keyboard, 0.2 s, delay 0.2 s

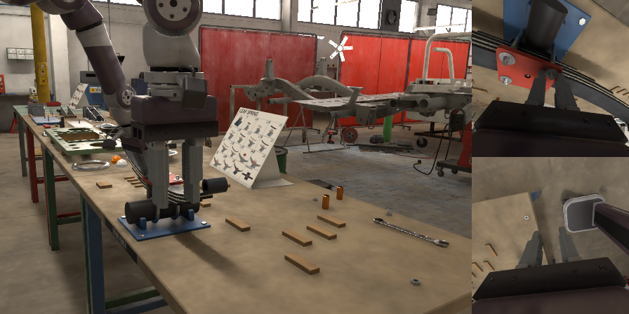R -72 153 499, 0 100 0, -85 1 -53, 32. L -236 276 1119, 26 93 27, -71 0 70, 21. Base. Camera 425, 0 20 98, 100 -2 0

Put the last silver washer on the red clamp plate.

L> z11
